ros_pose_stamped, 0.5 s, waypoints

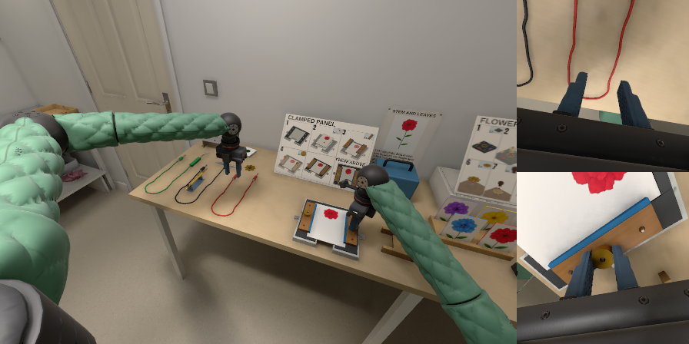R 765 -46 50, 0 0 -100, 95 -31 0, 25. L 756 443 137, 0 0 -100, 4 -100 0, 41. Base. Head 25 35. Camera 143 42 661, 74 34 -58, 42 -91 0
right_pose: {position: {x: 0.7654, y: -0.0462, z: 0.0504}, orientation: {x: -0.810, y: -0.587, z: -0.002, w: 0.002}}
right_gripper: {position: 0.0253}
left_pose: {position: {x: 0.7561, y: 0.4433, z: 0.1372}, orientation: {x: -1.000, y: -0.021, z: 0.001, w: 0.000}}
left_gripper: {position: 0.0405}
base: {forward: 0.0000, left: 0.0000, turn_left: 0.000}
head: {pan: 0.437, tilt: 0.612}

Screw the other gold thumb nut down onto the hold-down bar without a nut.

right_pose: {position: {x: 0.7661, y: -0.0477, z: 0.0489}, orientation: {x: -0.347, y: -0.938, z: -0.001, w: 0.001}}
right_gripper: {position: 0.0363}
left_pose: {position: {x: 0.7566, y: 0.4433, z: 0.1368}, orientation: {x: -1.000, y: -0.021, z: 0.001, w: 0.000}}
